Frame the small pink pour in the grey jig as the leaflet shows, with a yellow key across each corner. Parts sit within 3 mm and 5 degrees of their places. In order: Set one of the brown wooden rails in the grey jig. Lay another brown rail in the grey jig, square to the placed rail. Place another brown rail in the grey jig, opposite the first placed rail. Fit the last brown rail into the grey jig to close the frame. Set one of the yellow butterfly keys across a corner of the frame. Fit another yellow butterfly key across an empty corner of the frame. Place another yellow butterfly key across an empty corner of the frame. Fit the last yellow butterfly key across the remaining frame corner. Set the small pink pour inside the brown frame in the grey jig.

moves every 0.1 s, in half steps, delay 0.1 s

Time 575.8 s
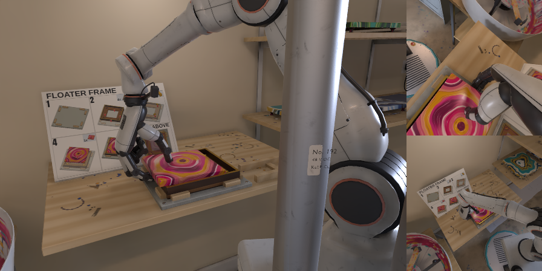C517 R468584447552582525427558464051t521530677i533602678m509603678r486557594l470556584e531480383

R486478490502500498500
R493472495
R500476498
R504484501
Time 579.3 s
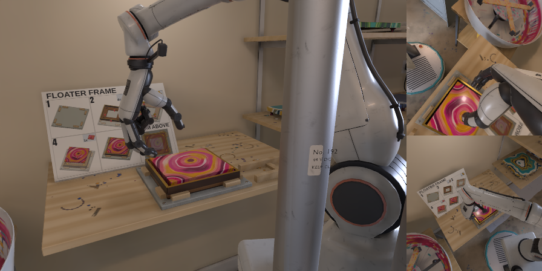C517 R476558439552581528427559465084t521514677i534619678m509619678r486557594l470556584e544472372

R509468492
R505484495
hold
hold
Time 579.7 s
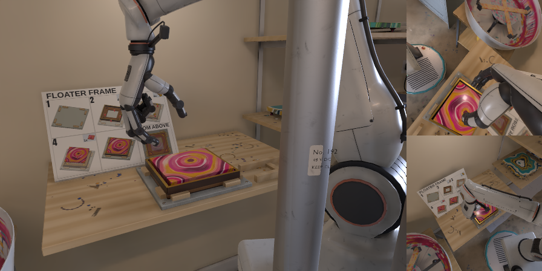C517 R478550437552581527427559465084t521514677i534619678m509619678r486557594l470556584e546471370

R502498500
hold
hold
hold
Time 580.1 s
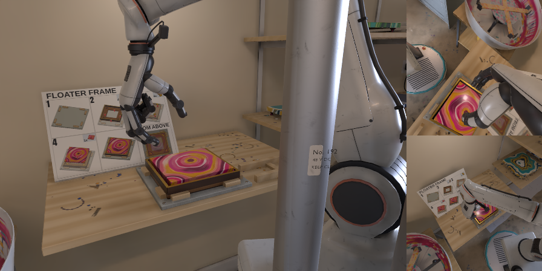C517 R478550437553580527428559465084t521514677i534619678m509619678r486557594l470556584e545471371

hold
hold
hold
hold
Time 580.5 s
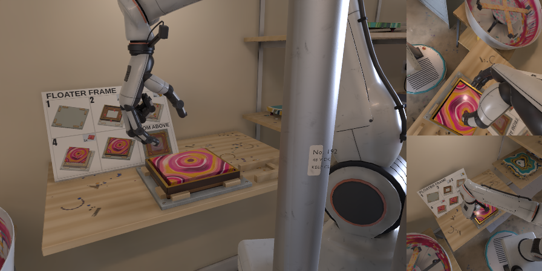C517 R478550437553580527428559465084t521514677i534619678m509619678r486557594l470556584e545471371

hold
hold
hold
hold
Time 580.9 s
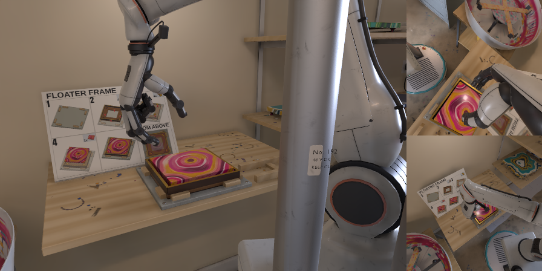C517 R478550437553580527428559465084t521514677i534619678m509619678r486557594l470556584e545471371

done
